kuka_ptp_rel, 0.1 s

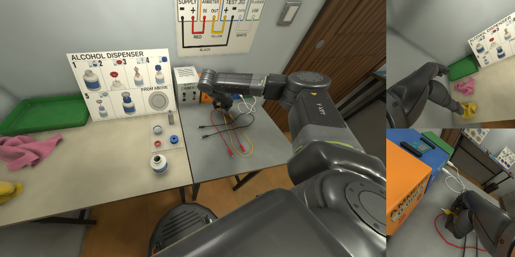R joints 91 49 -99 91 62 -106 146, 506 -385 35, 10 -2 -99, -23 -97 0, 0, tips 18 37 105, 19 56 107, 7 45 63, -10 42 56, -22 42 51. L joints 122 52 -55 77 77 -115 20, 461 384 480, 0 0 -100, -100 0 0, 96, tips 15 12 123, 21 -106 124, 4 -106 125, -13 -107 122, -28 -104 102. Torso joints 251. Base. Head -24 48. Camera 102 -31 512, 55 -27 -79, -40 -92 3

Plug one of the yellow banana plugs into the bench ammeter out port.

R: PTP_REL {A1 -0.01, A2 -0.87, A3 0.10, A4 -2.09, A5 -0.19, A6 0.50, A7 -1.17}
